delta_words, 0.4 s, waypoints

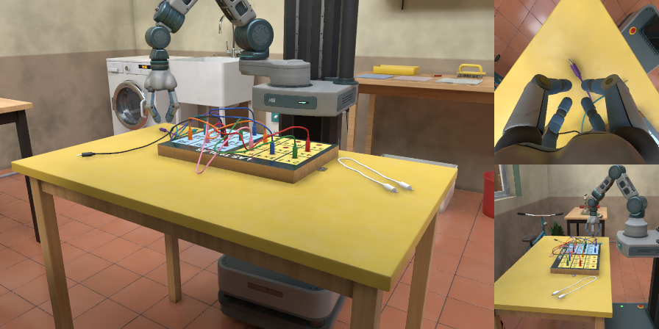R -290 289 1436, 0 100 0, 84 0 -54, 31, tips 0 -25 158, 25 0 157, 0 25 158, -25 0 157. Base. Camera 349, 0 31 95, 100 1 0

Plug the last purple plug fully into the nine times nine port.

R left 6 down 15 away 30 open 1t500500500i500500500m500500500r500500500 B500500500
